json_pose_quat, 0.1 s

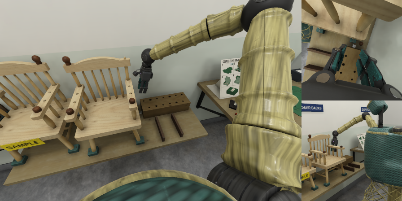R 748 -242 285, 3 22 -98, 99 -16 -1, 41. Base. Head -24 43. Camera 126 -34 779, 67 -29 -68, -40 -92 0
{"arm": {"position": [0.748, -0.242, 0.285], "rotation": [0.073, -0.759, -0.642, -0.082], "gripper": 0.041}, "base": [0.000, 0.000, 0.000], "head": [-0.415, 0.750]}

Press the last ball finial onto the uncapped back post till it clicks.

{"arm": {"position": [0.776, -0.244, 0.240], "rotation": [0.080, -0.760, -0.638, -0.098]}, "head": [-0.413, 0.749]}
